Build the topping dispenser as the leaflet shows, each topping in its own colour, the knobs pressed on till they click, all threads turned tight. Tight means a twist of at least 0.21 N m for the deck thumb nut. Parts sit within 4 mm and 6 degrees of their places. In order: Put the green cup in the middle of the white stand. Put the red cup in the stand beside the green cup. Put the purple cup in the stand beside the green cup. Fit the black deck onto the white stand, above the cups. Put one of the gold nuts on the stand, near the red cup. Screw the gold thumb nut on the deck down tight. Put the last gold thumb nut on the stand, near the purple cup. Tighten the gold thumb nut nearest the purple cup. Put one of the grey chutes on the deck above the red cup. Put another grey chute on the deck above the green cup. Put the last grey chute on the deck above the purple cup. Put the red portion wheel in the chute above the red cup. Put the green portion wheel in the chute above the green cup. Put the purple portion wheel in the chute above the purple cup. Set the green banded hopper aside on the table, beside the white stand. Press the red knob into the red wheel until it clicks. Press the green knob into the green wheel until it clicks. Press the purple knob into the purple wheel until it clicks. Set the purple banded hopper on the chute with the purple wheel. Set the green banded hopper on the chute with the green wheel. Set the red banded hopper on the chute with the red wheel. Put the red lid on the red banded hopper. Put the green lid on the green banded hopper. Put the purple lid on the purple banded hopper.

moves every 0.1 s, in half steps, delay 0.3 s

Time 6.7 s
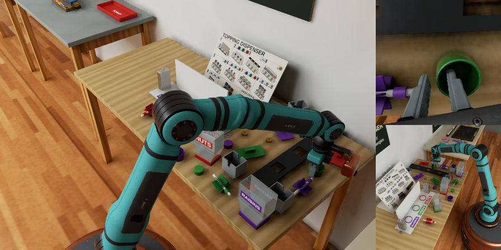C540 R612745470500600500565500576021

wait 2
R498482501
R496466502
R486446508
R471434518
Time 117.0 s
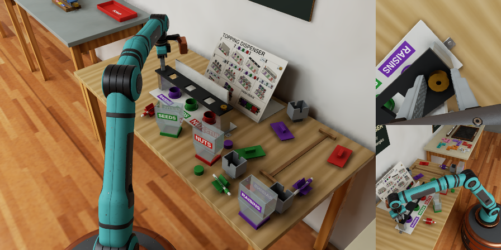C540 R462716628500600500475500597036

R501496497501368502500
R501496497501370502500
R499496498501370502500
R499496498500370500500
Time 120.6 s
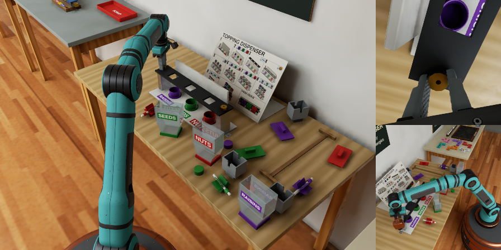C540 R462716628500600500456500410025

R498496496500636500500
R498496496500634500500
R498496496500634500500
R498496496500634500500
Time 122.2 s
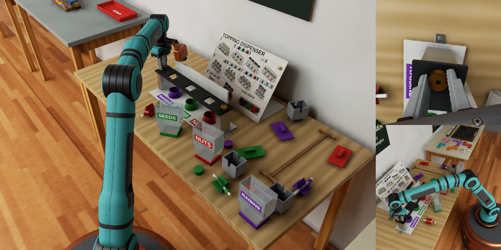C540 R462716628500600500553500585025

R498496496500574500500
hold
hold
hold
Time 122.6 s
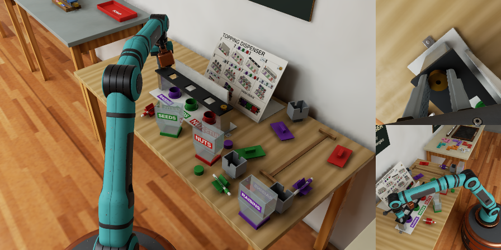C540 R462716628500600500599500513025

R499496498500500500500
hold
hold
hold
R499496498500500500500
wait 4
R499496498500500500511
hold
hold
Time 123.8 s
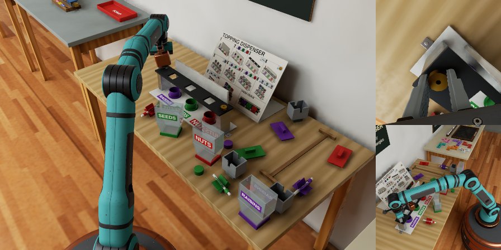C540 R462716628500600500600500505025

hold
R500498496501492502500
R500498496501476502500
R500496496501450502500
R499496498500414500500
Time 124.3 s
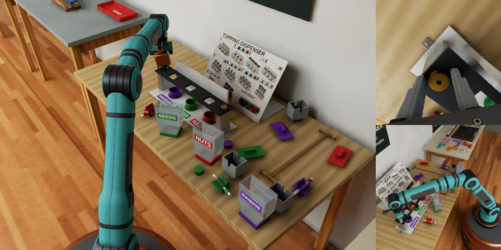C540 R462716628500600499600500505036

R499496498502388499500
R499496498502374499500
R498496496500370500500
R498496496500368500500
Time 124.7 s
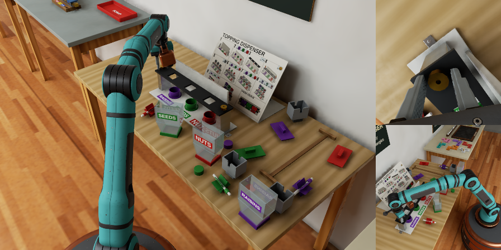C540 R462716628500600500595501532036

R499498498500368500500
R501496497502370499500
R501496497502370499500
R499496498501370502500
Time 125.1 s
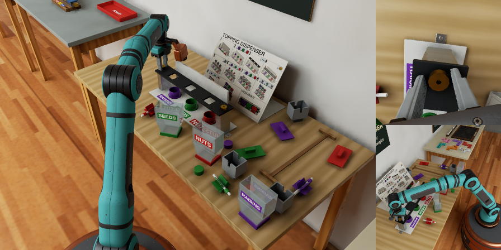C540 R462716628500600499543501590036

R499496498501370502500
R499498498500370500500
R500496496502368499500
R498496496500368500500
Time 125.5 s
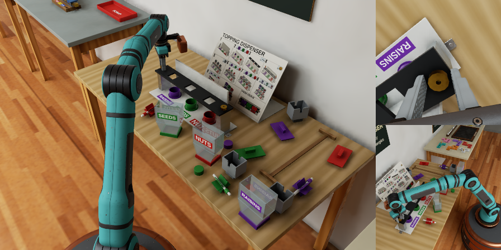C540 R462716628500600500464500593036

R501496497501370502500
R501496497501370502500
R501496497501370502500
R498496496500370500500
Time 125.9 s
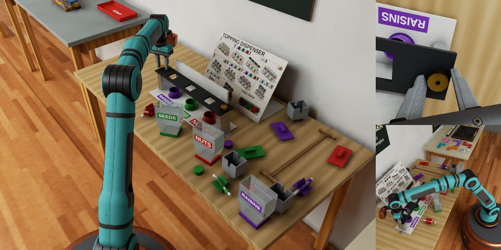C540 R462717628500600500411500546036

R499498498500370500500
R499498498500370500500
R501496497501368502500
R501496497500368500500
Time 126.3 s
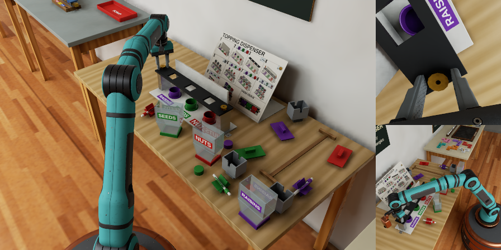C540 R462716628500600500409500458036

R501496497500370500500
R499496498500370500500
R499496498500370500500
R499496498500370500500
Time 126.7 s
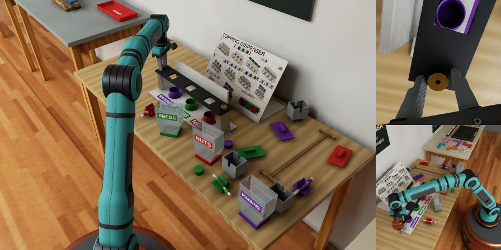C540 R462717628500600500469500405036

R499496498500370500500
R499496498500368500500
R501496497500390500500
R500496496500432500500
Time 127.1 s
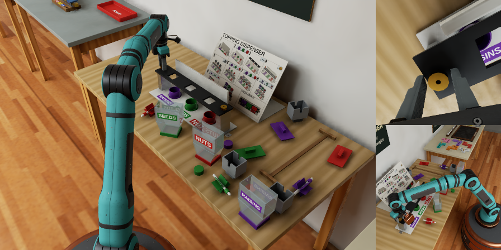C540 R462716628500600500548500412036

hold
hold
R499498498499500498464
hold
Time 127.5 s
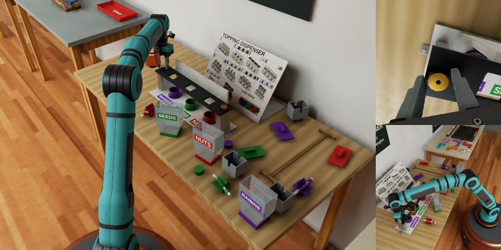C540 R462716628499600500593501463036

hold
hold
R499496498500522500500
R499496498500566500500
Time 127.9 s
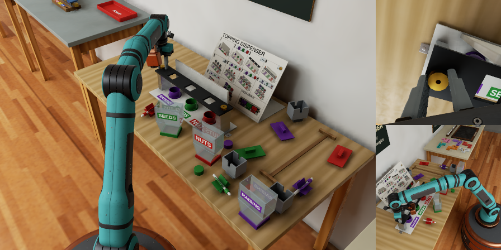C540 R462716628500600500594500465027

R499496498500606500500
R499496498500628500500
R499496498500632500500
R499496498500634500500
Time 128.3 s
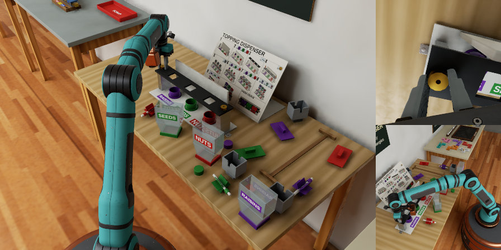C540 R462716628500600500588500452027

R499496498500634500500
R499496498500634500500
R501496497500634500500
R501496497500634500500
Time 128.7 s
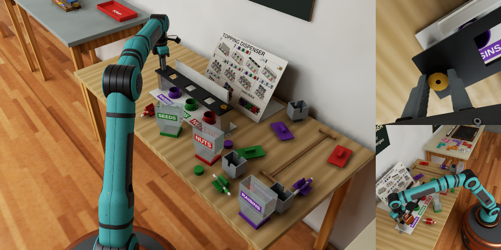C540 R462716628500600500536500407027

R501496497500634500500
R498496496499634498500
R498496496499634498500
R498496496500634500500
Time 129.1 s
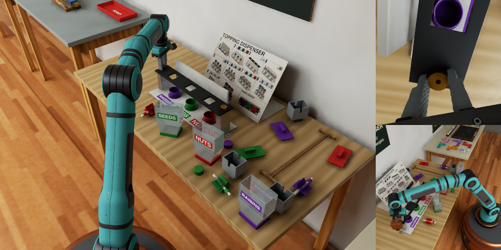C540 R462717628500600500445500416027

R498496496500634500500
R498496496500634500500
R498496496500634500500
R498496496500634500500
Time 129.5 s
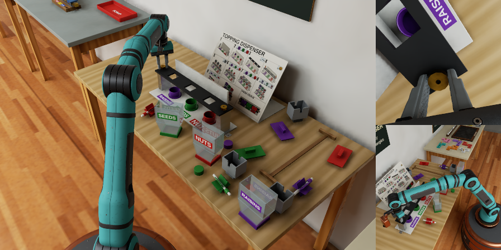C540 R462717628500600500401500485027

R498496496500634500500
R498496496500634500500
R498496496499634498500
R498496496500634500500
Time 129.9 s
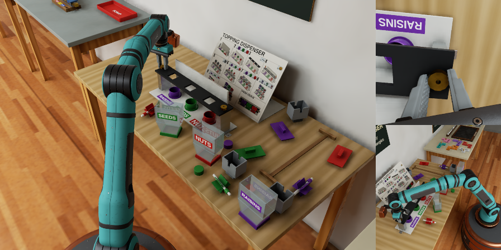C540 R462717628500600500423500563027

R498496496500634500500
R498496496500634500500
R498496496500632500500
R498496496500632500500
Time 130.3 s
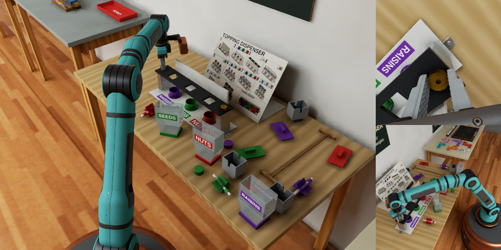C540 R462717628500600500495500600027

R499496498500634500500
R499496498500634500500
R499496498500614500500
R499496498500568500500
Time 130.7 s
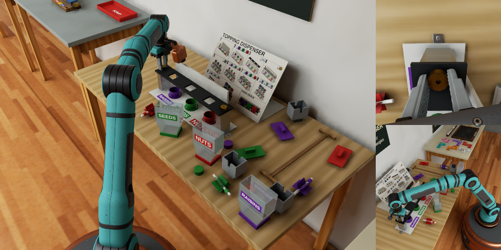C540 R462717628500600500571500571027

R499496498500528500500
hold
hold
hold
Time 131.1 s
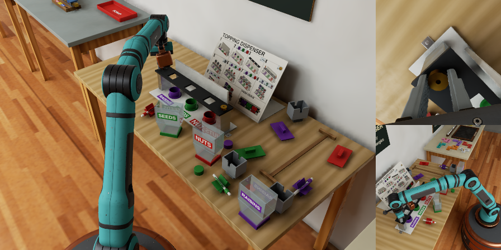C540 R462717628500600500600500508027

R499494498500500500510
R499494498500500500509
hold
hold
R499498498500492500500
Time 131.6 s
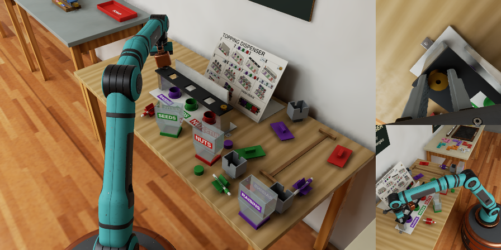C540 R462717628500600500600500506030

R499498498500478500500
R499500498500450500500
R499498498500416500500
R501498497500388500500
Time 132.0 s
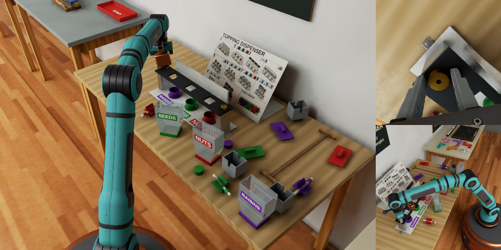C540 R462716628500600500600500508036

R501496497500374500500
R500496496500370500500
R498496496500368500500
R498496496501368502500
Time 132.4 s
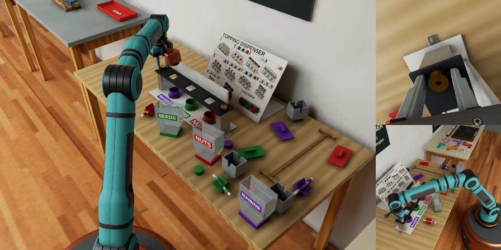C540 R462717628500600500582500558036

R499496498501370502500
R499496498501370502500
R499496498502370499500
R499496498502370499500
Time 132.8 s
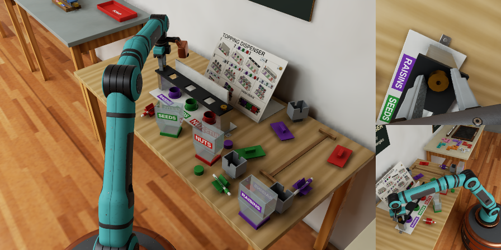C540 R462717628500600499513501599036

R501496497502370499500
R501496497500370500500
R501498497501368502500
R498498496501368502500
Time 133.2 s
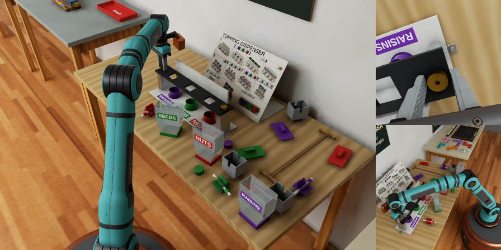C540 R462717628500600500437500578036

R500496496501370502500
R498496496500370500500
R499496498500370500500
R499498498500370500500
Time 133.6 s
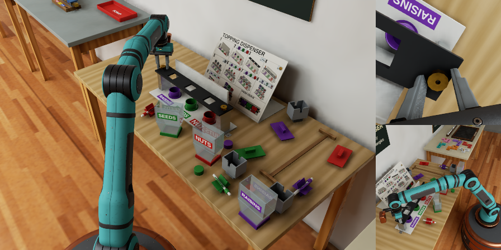C540 R462717628500600500400500507036

R501496497501370502500
R501496497501370502500
R501496497500370500500
R499496498500368500500
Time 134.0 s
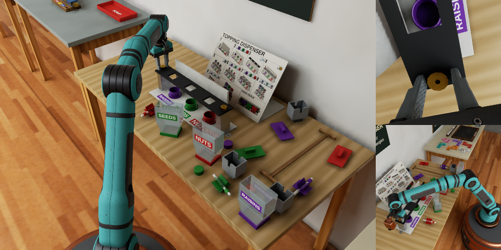C540 R462717628500600500427500432036

R499496498500368500500
R499496498500370500500
R501496497500370500500
R499496498500370500500
